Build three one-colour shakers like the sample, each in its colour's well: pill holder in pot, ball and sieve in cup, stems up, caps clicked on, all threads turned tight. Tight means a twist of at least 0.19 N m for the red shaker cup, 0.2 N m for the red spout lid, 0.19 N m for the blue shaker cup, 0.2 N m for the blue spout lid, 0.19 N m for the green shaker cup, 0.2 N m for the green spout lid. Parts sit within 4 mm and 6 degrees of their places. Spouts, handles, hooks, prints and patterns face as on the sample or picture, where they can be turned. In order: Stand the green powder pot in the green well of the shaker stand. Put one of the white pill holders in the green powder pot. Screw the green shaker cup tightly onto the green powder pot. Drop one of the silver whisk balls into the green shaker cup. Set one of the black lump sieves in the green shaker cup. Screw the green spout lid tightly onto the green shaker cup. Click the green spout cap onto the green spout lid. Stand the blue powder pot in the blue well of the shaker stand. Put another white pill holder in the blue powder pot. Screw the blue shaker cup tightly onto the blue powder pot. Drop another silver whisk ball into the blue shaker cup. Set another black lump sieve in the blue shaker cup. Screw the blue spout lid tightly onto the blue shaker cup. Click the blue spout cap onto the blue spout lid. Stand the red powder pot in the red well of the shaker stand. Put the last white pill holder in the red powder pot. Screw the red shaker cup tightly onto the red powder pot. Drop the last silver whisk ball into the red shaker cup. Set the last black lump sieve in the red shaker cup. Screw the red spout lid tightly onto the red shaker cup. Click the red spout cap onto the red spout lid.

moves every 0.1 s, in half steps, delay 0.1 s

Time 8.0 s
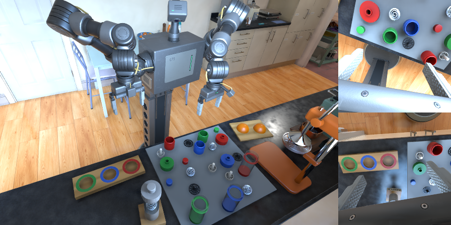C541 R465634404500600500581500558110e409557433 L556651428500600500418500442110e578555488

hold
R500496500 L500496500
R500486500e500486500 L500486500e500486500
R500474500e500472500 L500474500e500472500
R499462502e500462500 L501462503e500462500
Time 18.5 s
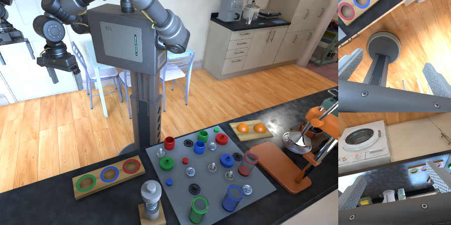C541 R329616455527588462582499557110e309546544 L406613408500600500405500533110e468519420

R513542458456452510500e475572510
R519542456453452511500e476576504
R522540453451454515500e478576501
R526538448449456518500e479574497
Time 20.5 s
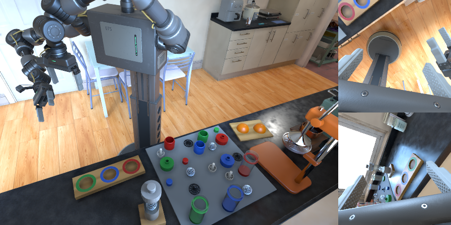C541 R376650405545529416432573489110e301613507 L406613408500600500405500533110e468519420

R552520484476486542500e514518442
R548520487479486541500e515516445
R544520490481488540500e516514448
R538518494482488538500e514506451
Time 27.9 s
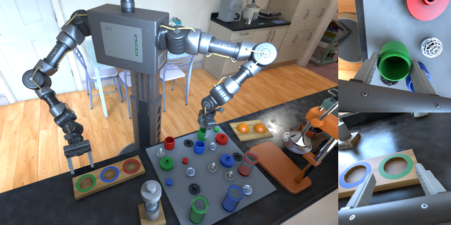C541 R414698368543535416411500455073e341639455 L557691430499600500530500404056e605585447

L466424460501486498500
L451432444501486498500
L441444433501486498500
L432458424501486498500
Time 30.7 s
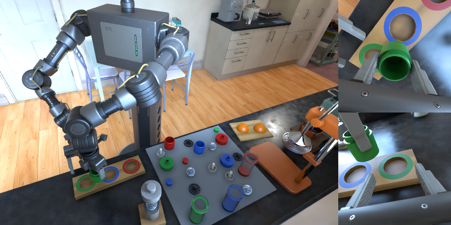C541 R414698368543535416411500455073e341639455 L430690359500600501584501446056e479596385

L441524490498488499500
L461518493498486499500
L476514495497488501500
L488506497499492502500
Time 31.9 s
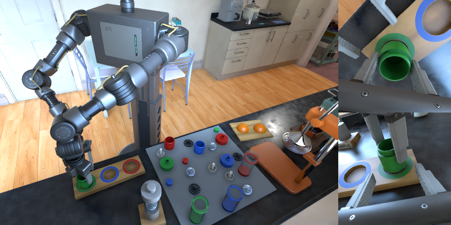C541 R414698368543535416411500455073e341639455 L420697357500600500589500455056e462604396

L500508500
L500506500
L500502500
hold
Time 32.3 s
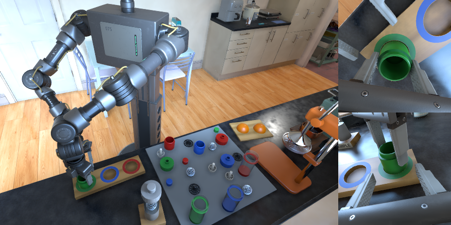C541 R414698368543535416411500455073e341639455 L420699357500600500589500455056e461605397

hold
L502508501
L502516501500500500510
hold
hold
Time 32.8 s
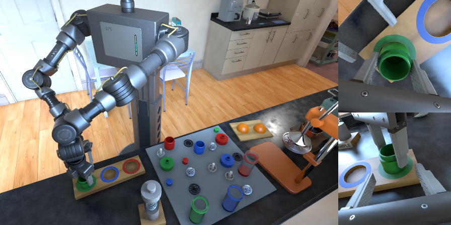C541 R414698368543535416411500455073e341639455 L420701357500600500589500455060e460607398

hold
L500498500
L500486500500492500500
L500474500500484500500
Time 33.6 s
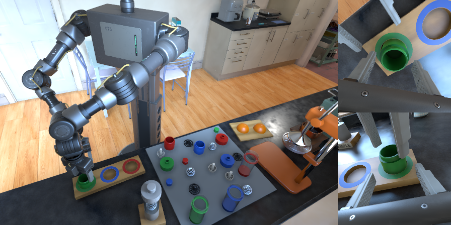C541 R413698368543534416411500455073e341639455 L422692358500600500595500470066e468600391

L567482536500482500500e611476446
L583486545500482500500e617468453
L592490554502482501500e615468461
L591494556502482501500e605484474
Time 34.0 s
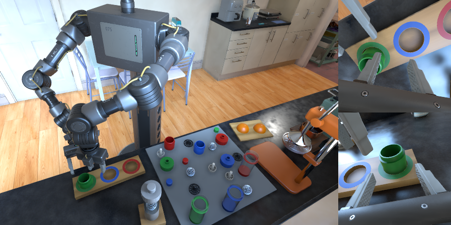C541 R414698368543535416411500455073e341639455 L438689367500600499598500483034e492595381

L593498557503480499500e601494483
L593500557503482499500e597504490
L595504556503482499500e595506496
L595504556503482499500e592506501
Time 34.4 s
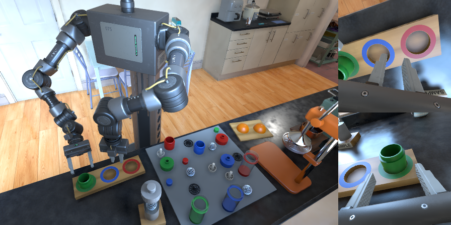C541 R414698368543535416411500455073e341639455 L457688378500600499600500497028e513594378

L594504555501482498500e584496504
L594504555501482498500e581488507
L592504554501482498500e579490511
L592506554502482501500e585498518
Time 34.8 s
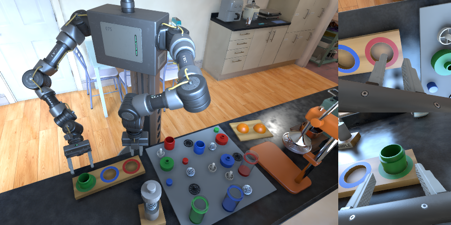C541 R414698368543535416411500455073e341639455 L477689389500600499599500510028e531593380

L588508552502482501500e582510523
L582508547501480498500e573512523
L569510541501480498500e562512523
L552510531500482500500e548506520
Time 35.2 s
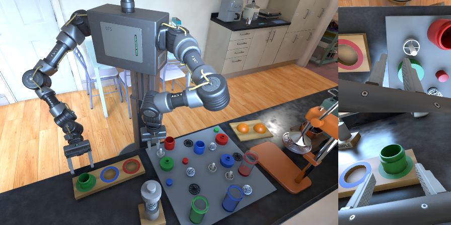C541 R414698368543535416411500455073e341639455 L495691399500600500597500524028e547595384

L535510521500482500500e534508516
L521510512501484498500
L510508507501490498500
L504502502500496500500
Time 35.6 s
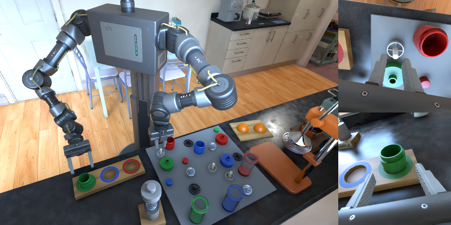C541 R414698368543535416411500455073e341639456 L500693402500600500594500535028e552597387

hold
hold
L498510499
L499522497
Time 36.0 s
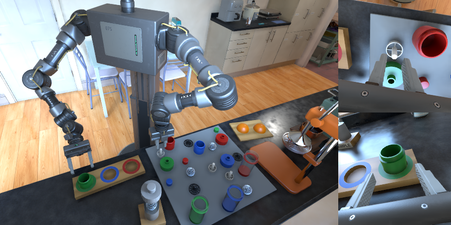C541 R414698368543535416411500455073e341639456 L500694402500600500594500535028e552597387

L501528498
L500528500
L500522500
L500516500
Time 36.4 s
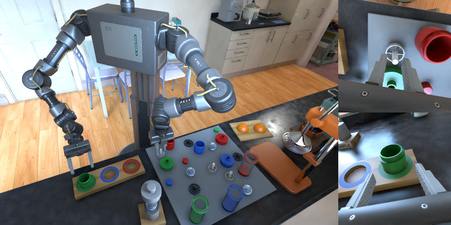C541 R414698368543535416411500455073e341639456 L500699402500600500594500535028e552601387

hold
hold
L500500500
L500500500500500500481
hold
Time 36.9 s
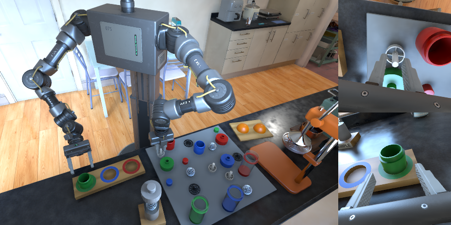C541 R414698368543535416411500455073e341639456 L500700402500600500594500535028e552602387

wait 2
L500500500500500500497
hold
L500492500
L500480500
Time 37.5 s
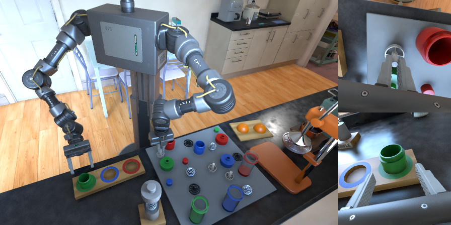C541 R414698368543535416411500455073e341639456 L500700402500600500594500535011e552602387

L489470495500494500500
L472464485500486500500
L449464472500480500500
L428466460500478500500
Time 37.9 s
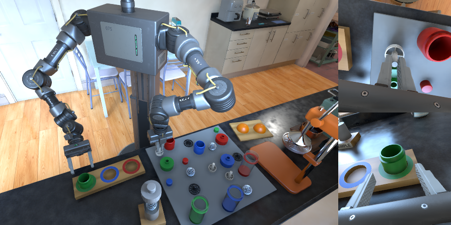C541 R414698368543535416411500455073e341639455 L496694400500600500591500541011e547597385

L414470453500478500500e417472470
L409474449501478498500
L407476448500476500500
L409480449500478500500
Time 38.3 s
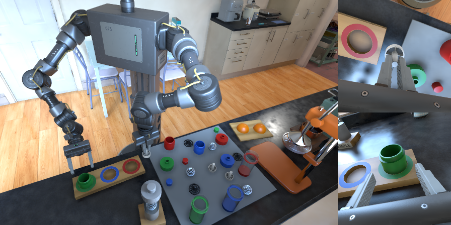C541 R414698368543535416411500455073e341639456 L478688390500600500583499556011e530592379

L406482445500478500500
L408486446500478500500
L406488447499476502500
L406488447497478501500
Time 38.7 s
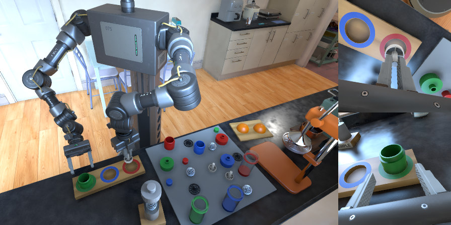C541 R414698368543535416411500455073e341639455 L458684378500600501572499569011e511591378

L406490447498478499500e401482509
L407492448500478500500e394474514
L407492448497478501500
L415494451497478501500
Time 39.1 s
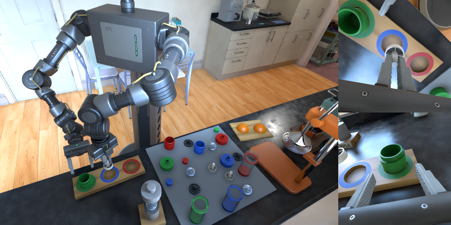C541 R414698368543535416411500455073e341639455 L438682367500600501560499580011e489588381

L425500458500478500500
L438502462500476500500
L454506472497476501500
L469506481497478501500
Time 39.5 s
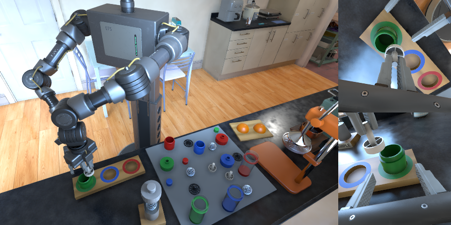C541 R414698368543535416411500455073e341639456 L423682359500600501545499589011e470591389

L485506491498482499500
L495504496
hold
hold
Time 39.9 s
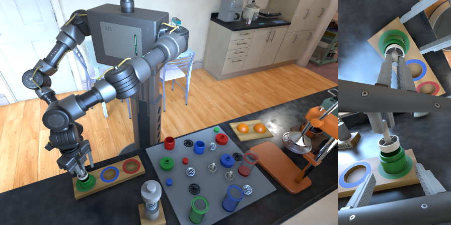C541 R414698368543535416411500455073e341639456 L419683357500600500536500593011e465593391

hold
L504504497
L506510496
L505514498
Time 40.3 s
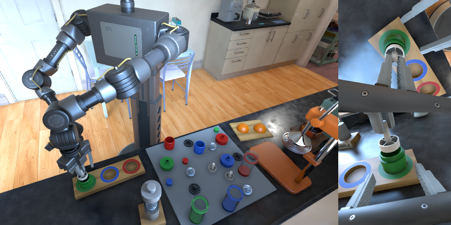C541 R414698368543535416411500455073e341639456 L420684357500600500536500593011e466594391

L503516499
L500530500
L499546502
L499552502
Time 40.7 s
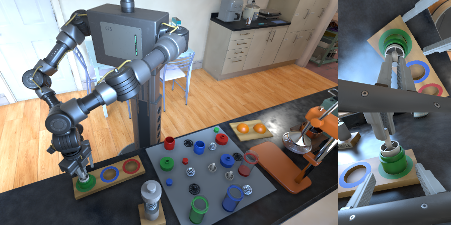C541 R414698368543535416411500455073e341639456 L420689356500600500536500593011e464599393

L499550502
L500534500499500502500
L500518500
hold
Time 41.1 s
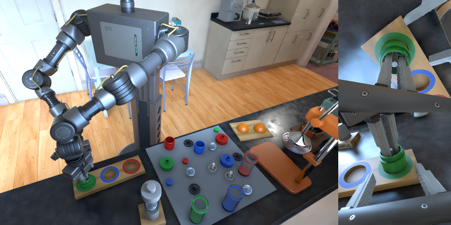C541 R414698368543535416411500455073e341639455 L420698357500600500536500593011e461605396

hold
hold
L500502500500500500505
hold
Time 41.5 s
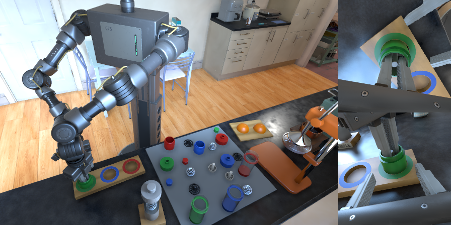C541 R414698368543535416411500455073e341639456 L420698357500600500536500593013e461605396

hold
hold
L500496500500498500500
L500484500500494500500
L502472501500488500500
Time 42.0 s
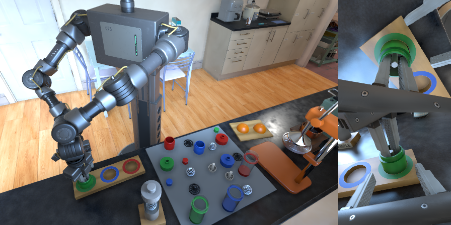C541 R414698368543535416411500455073e341639456 L420698357500600500535500593016e462604396

L511464501500484500500
L524462505501484498540
L549460510500484500540
L570460515500484500540e614460445
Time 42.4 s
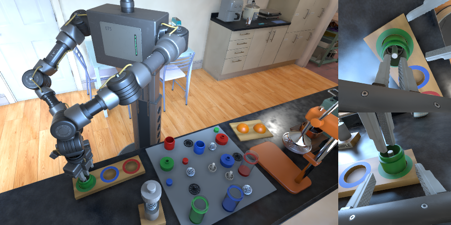C541 R414698368543535416411500455073e341639456 L423691357500600500525500597027e473598388

L590460516502484501540e622456451
L599464520502484501527e615452461
L604466518502484501500e616456470
L607470517503484499500e614466483
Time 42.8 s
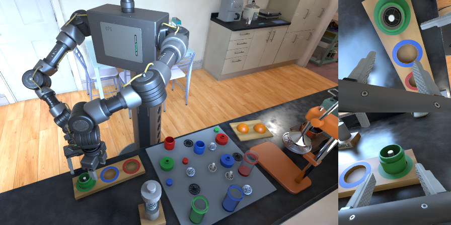C541 R414698368543535416411500455073e341638455 L442682360499600499513501599075e498588379

L607472513503484499500e609470489
L603470506501484498500e599458496
L607474502501484498500e598462504
L605474496502484501500e599474511
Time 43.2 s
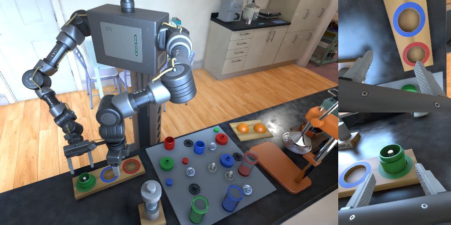C541 R414698368543535416411500455073e341639455 L465676362500600499501501600075e521580378

L606476490502484501500e599480515
L603476482501484498500
L603478473501484498500
L599480467501484498500
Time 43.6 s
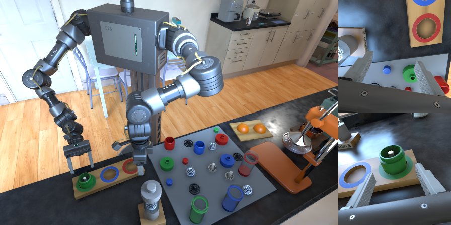C541 R414698368543535416411500455073e341638456 L487671359500600500489500599075e541577382

L598480460500484500500
L596484455500484500500
L597486448500484500500e540490519
L593488444500484500500
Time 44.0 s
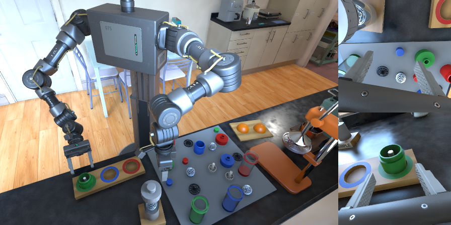C541 R414698368543535416411500455073e341639456 L508667350500600500477500597075e553575386

L588492440500484500500
L584498438501484498500
L579506440499484497500
L574512442498484499500
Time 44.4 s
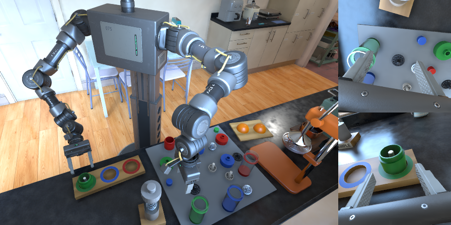C541 R414698368543535416411500455073e341639456 L527666337500600501466499594075e554576387

L560522453498484499500
L543528465498484499500
L523530480498484499500
L511524490498484499500
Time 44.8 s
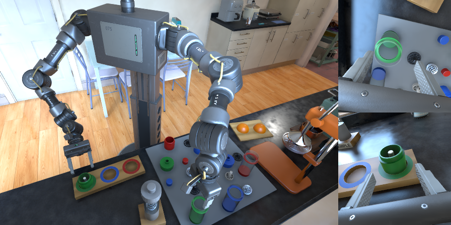C541 R414698368543535416411500455073e341639456 L539671328499600500455499589075e550581385

L502514496500490500500
hold
hold
hold
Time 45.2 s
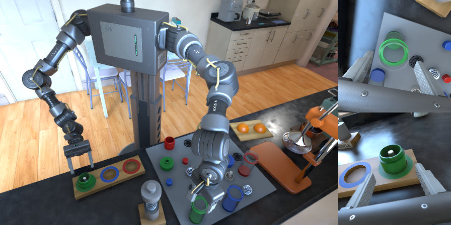C541 R414698368543535416411500455073e341639455 L539673327499600500450499587075e548583384

R509506485 L502510501
R520512467 L503520499499500497500
R529516452 L504528497
R530514446 L501530498500500500500
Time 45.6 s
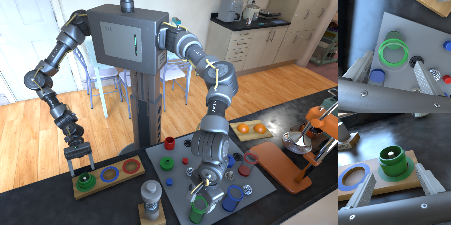C541 R416700364543535416411500454073e347640452 L539676327500600500450500587075e548585384

R527510453 L500524500
R516506470 L500514500
R509502486 L499506502
hold
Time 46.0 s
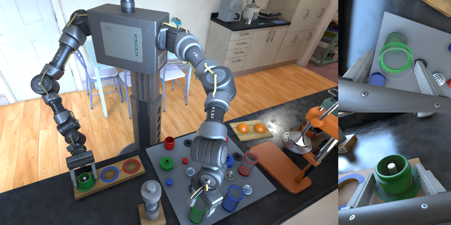C541 R421702355543535417411500454073e355641448 L540681327500600500450500587075e547588384

hold
R498498499500500500476 L500500500500500500479
L500500500
hold
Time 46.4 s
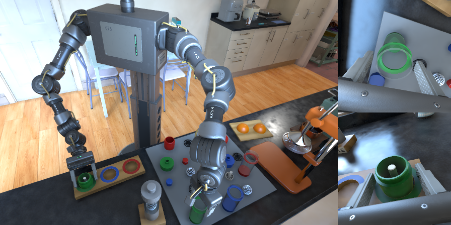C541 R421702354543535416411500454072e355641448 L540681327500600500450500587068e547588384

R499500502
hold
hold
L500498500500500500493
R500500500500500500490 L499488502500500500504
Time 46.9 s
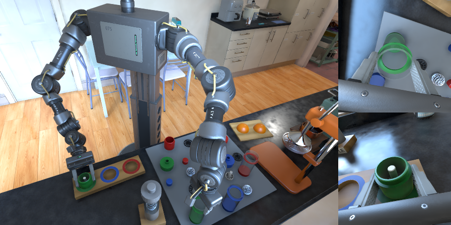C541 R421702354543535416411500454056e355641448 L540681327500600500450500587059e547588384

L494476504500498500500
L479470517500492500500
L462472533500486500500
L442472548500482500500
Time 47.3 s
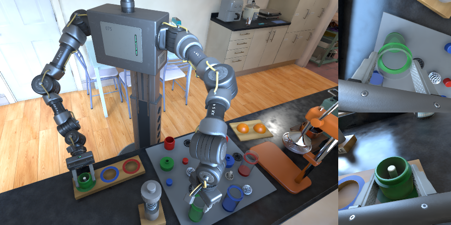C541 R421702354543535416411500454055e355641448 L537676329500600500446500584059e551584385

L426474558500482500500
L416474562500482500500e512476508
L413478563502482501500e494470499
L409480563502482501500e481468493
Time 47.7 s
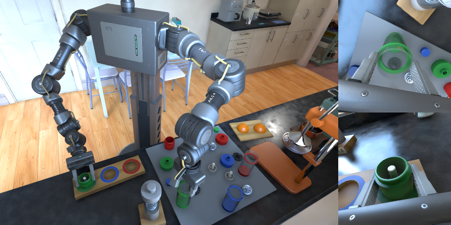C541 R421702354543535416411500455055e355642448 L521671341501600499435501576059e555579387

L407482558502482501500e470472488
L404482554502482501500e459484483
L404484550502482501500e449484481
L398484543502482501500e437474479
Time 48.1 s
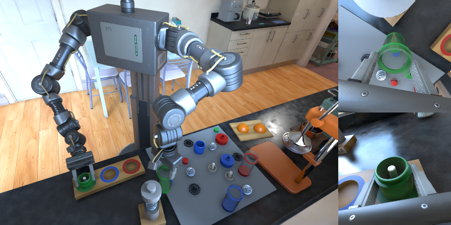C541 R421702354543535417411500454055e355641448 L501667353500600500426501567059e547575384

L394484537502480501500e426476479
L394484528500480500500
L392486522500482500500
L391488515500482500500
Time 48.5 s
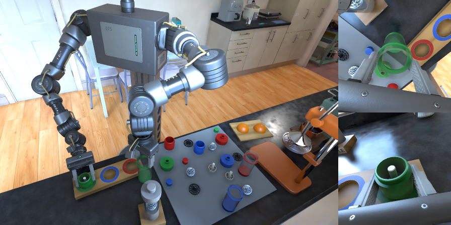C541 R421702354543535416411500454055e355641448 L479664361500600500417500556059e529572380

L391488506500482500500e398480492
L390488499500482500500e391480497
L388490494500482500500e393490503
L390494490499482502500e393506507
